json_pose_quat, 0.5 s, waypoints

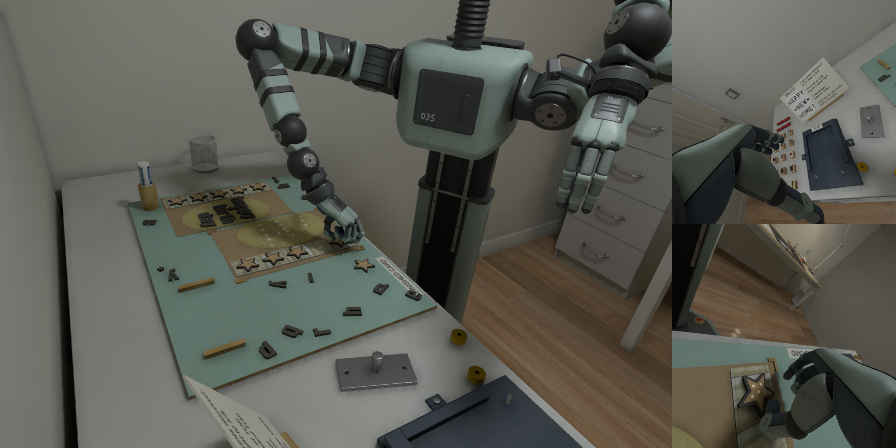R 350 -120 29, 0 0 -100, -11 99 0, 19, tips 14 17 91, 14 61 92, 5 37 62, -8 34 55. L 504 295 347, 0 0 -100, -100 0 0, 81, tips 13 10 103, 18 -89 104, 3 -89 105, -11 -90 102. Base. Camera 1115 298 584, -75 -43 -50, -52 85 5
{"right": {"position": [0.350, -0.120, 0.029], "rotation": [0.001, 0.055, -0.998, -0.002], "gripper": 0.019, "thumb": [0.014, 0.017, 0.091], "index": [0.014, 0.061, 0.092], "middle": [0.005, 0.037, 0.062], "ring": [-0.008, 0.034, 0.055]}, "left": {"position": [0.504, 0.295, 0.347], "rotation": [0.001, 0.707, -0.707, -0.001], "gripper": 0.081, "thumb": [0.013, 0.010, 0.103], "index": [0.018, -0.089, 0.104], "middle": [0.003, -0.089, 0.105], "ring": [-0.011, -0.090, 0.102]}, "base": [0.000, 0.000, 0.000]}

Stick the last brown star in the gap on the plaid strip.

{"right": {"position": [0.384, -0.056, 0.031], "rotation": [0.001, 0.066, -0.998, 0.000], "thumb": [0.014, 0.018, 0.091]}, "left": {"position": [0.505, 0.296, 0.346]}}
